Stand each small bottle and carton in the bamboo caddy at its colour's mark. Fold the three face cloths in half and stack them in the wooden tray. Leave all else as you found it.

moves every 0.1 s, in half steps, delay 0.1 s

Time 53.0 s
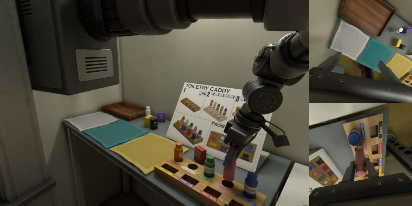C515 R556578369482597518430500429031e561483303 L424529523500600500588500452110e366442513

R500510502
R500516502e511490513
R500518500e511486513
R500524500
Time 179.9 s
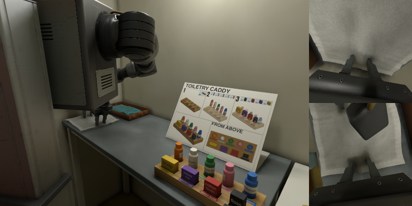C515 R419602510475594524570500572037e490514475 L389602542475594524430500429035e364500501

L500504500498500500497
R500504500500500500497
L500504500500500500497
R502504500500500500497
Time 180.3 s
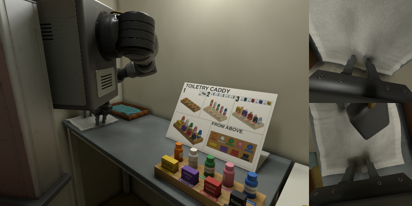C515 R419602510475594524570500572032e490514475 L389602542475594524430500429030e364500501

L500504500500500500497
R502504500498500500497
L500504500498500500497
R500504500500500500497
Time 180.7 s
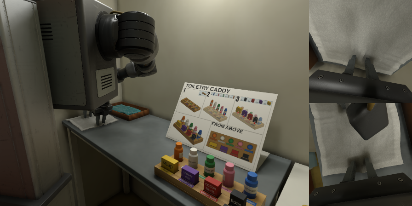C515 R419602510475594524570500572028e490514475 L389602542475594524430500429026e364500501

L500504500500500500497
R500504500500502500497
L500504500500500500497
R500504500498500500497
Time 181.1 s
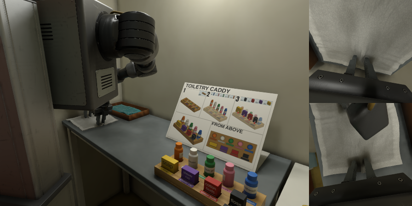C515 R419602510475594524570500571023e490514475 L389602542475594524430500429021e364500501

L500504500500500500497
R502504500500500498497
L500504500498500500497
R500504500500500500497
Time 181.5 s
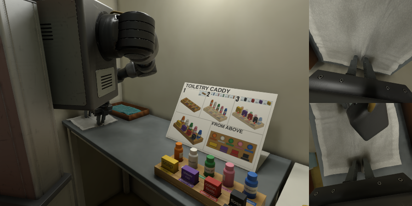C515 R419602510475594525570500571018e490514475 L389602542475594524430500429016e364500501

L500504500500500500497
R502504500498500500497
L500504500500500500497
R500506500500500500497
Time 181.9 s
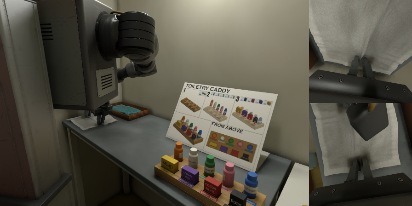C515 R419602510475594524570500571014e490514475 L389602542475594524430500428012e364500501

L500504500498500500497
R500504498500500500497
L498504500500500500497
hold
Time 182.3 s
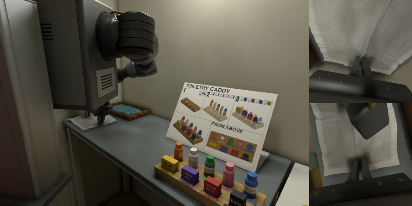C515 R419602510475594525570500571010e490514475 L389602542475594524430500428005e364500501

hold
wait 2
R500496498498500500497 L500496500
R500486498 L500486500
R502472498 L500472498
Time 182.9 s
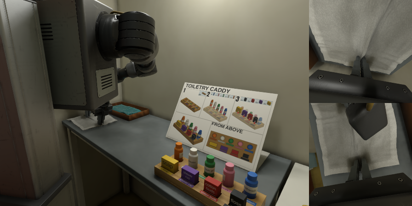C515 R419602510475594524570500571005e490514475 L389602542475594524430500429005e364500501

R503460497500500500497 L502460498500500500505
R507450497502500498500 L507448497500500498500
R511444496503498497500 L509442496503500497500
R515438497503498495500 L511438496503500497500
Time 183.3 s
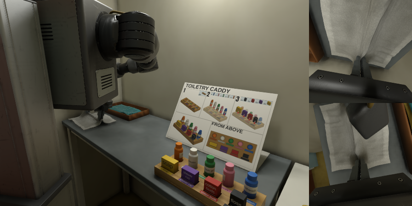C515 R420593510476594525570499571004e492509476 L390593542476594525430501429004e362495502

R515436497503500495500 L515436497505500495500
R517434498503500495505e506444508 L515434495505500495500
R519434498505500495500 L515434495505500495500
R520436500506500493500 L518436500505500495500
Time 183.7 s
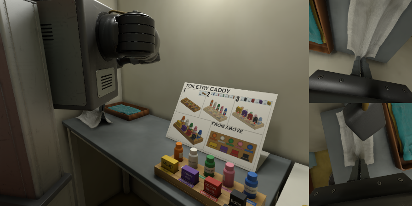C515 R423580509479594527570495571004e495500477 L392581541479594528430506429004e359486502

R523438505508500492500 L525438506508500494500
R533442518511500488500 L533442518511500488500
R544446530514500483500 L543446528514500485500
R551448538517500481500e500440498 L549448536517500481500
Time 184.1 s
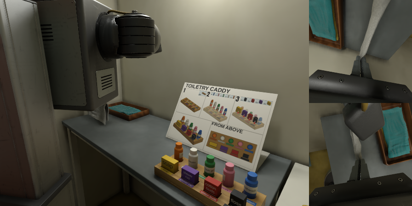C515 R429568511485593533569486571004e497489478 L398568543485593533431514429004e357478502

R552450540517500479500e497430495 L550450540519500480500
R554452541519502480500e497434493 L552452542519500480500
R552456542519502480500e497450493 L552456542518500482500
R553468547517500481500e503468495 L553468547516502483500
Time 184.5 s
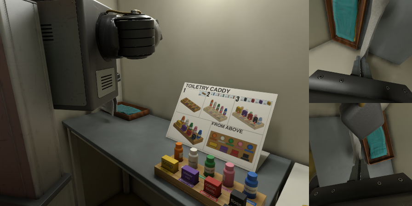C515 R439558519497589545567468568004e496477477 L408559551497590544434532432004e357474501

R555480555514500483500 L552480553516502483500
R554490559514502485500 L551492557514500485500
R554496561513502487500 L552496561514500485500
R554496561513500487500 L552494561514500485500
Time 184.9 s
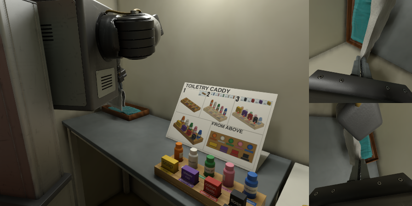C515 R450554531508584553562454563004e497473476 L418555561507585553438545436004e360475501

R554496561514500485500 L552496559514502485500
R551500557514500485500 L549498556513502487500
R547504556513500487500 L545504555513500487500e535522500
R542512548513500489500e505526505 L540512548513500487500
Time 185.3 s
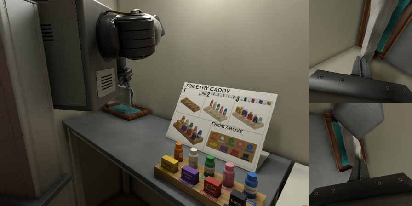C515 R461554543516578560557443559004e499473476 L429554573515579560442556441004e366480502

R537516543513500489500 L536518541515500487500
R535522537513500489500 L530522538513500489500
R531522536513500489500 L531524536513500489500
R531524536511500488500 L529524535513500489500
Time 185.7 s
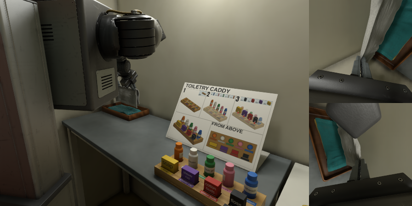C515 R468558551522572567553434554004e499478477 L436558582522572566447566446004e372486501

R531524536511500488500 L529524535513500489500
R526520528510500490500 L524518530510500490500
R518512520508500494500 L518514520508500494500
R510506510505500495500 L510506510505500495500
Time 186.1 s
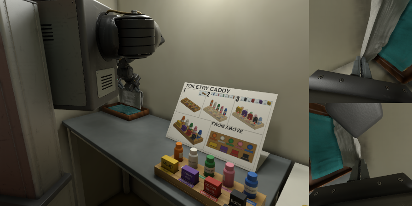C515 R474562558526565571548427549004e498483477 L441562588526565571452573451004e377494501

hold
hold
hold
hold
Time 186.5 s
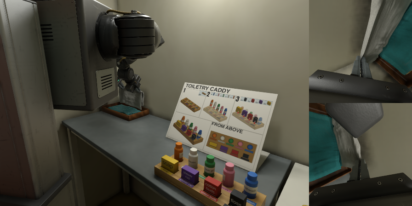C515 R474563559527563572546425548004e498485478 L442563589528564572453574452004e379496500

hold
hold
hold
hold
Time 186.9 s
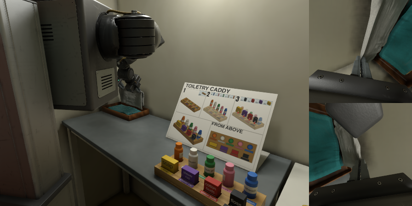C515 R474563559527563572546425548004e498485478 L442563589527564572453574452004e379496500

hold
hold
hold
hold
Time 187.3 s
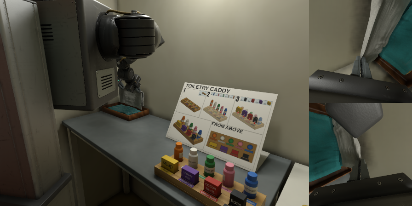C515 R474563559527563572546425548004e498485478 L442563589527564572453574452004e379496500

hold
hold
hold
hold
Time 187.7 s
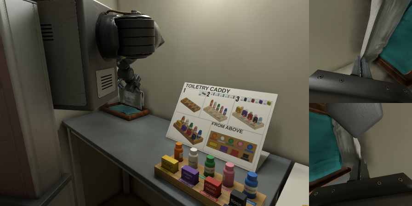C515 R474563559527563572546425548004e498485478 L442563589527564572453574452004e379496500

hold
hold
hold
hold
